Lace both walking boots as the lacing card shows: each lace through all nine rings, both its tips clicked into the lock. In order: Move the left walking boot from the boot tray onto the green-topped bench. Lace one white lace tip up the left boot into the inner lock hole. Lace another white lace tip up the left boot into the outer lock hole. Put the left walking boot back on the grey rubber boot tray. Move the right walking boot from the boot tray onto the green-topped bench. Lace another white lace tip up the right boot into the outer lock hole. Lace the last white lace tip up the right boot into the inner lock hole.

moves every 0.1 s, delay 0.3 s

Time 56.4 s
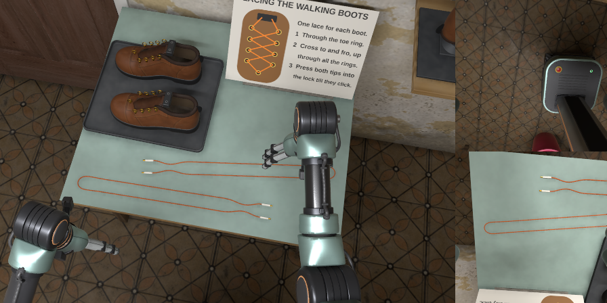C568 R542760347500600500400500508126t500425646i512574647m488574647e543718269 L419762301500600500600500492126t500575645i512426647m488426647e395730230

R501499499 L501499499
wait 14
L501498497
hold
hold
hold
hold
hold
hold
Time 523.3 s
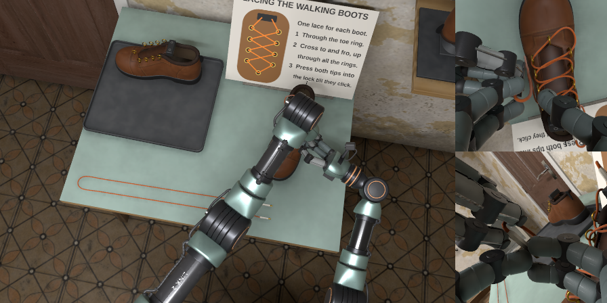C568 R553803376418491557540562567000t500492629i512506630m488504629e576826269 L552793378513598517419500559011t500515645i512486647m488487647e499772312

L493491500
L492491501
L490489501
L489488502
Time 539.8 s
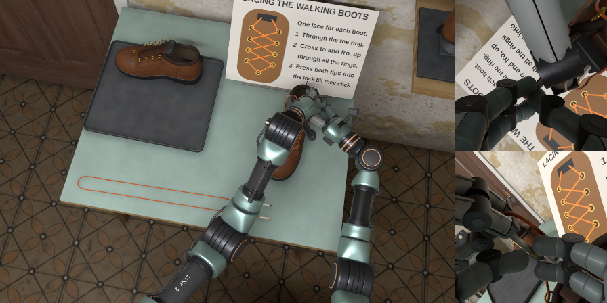C568 R558795404434498575557564552000t500491630i512508631m488508631e576804283 L558785403542560569423563492000t500505646i512497648m488497646e498796309

Rt500501497i500498497m500499498
hold
Rt500504498i500496498m500497499
hold
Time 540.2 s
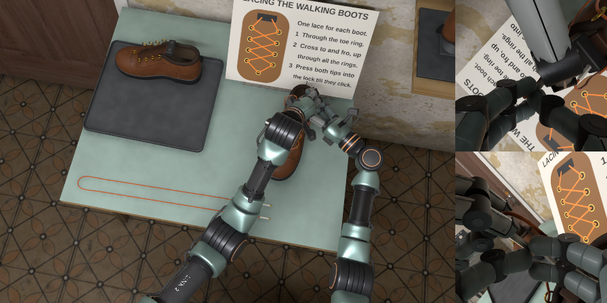C568 R558795404434498575557564552000t500492629i512506631m488505630e576804283 L558785403542559569423563492000t500505646i512497648m488497646e498796309

Rt500502499i500497499m500499500
Rt500501500i500498500m500501501
hold
Ri500498499
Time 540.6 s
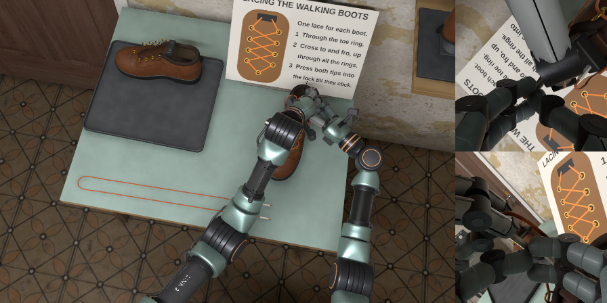C568 R558795404434498575557564552000t500493629i512506630m488503629e576804283 L558785403542560569423563492000t500505646i512497648m488497646e498796309

R500498499
hold
hold
hold
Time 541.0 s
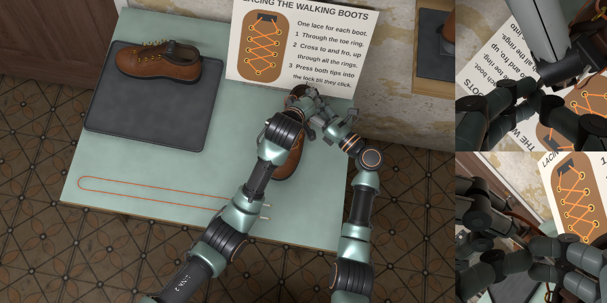C568 R558795404434498575557564552000t500493629i512506631m488504630e576804283 L558785403542559569423563492000t500505646i512497648m488497646e498796309

hold
hold
hold
Rt500501499i500497498
Rm500499499
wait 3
Rt500502499
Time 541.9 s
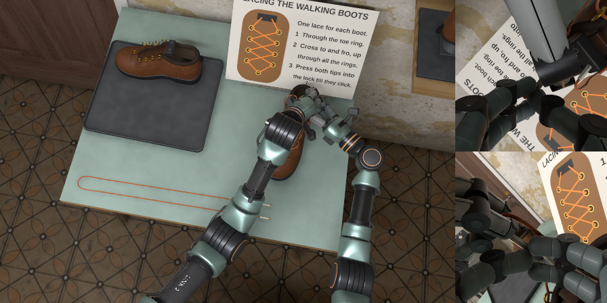C568 R558795404434498575557564552000t500492629i512506631m488504630e576803283 L558785403542559569423563492000t500505646i512497648m488497646e498796309

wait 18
Lt500498499i500504498m500500499
Lt500503499i500498498m500496500
Lt500507500i500493499m500492501
Lt500508500i500492499m500491501
Lt500507501i500492500
Li500496500
Rt500501500 Lt500501500
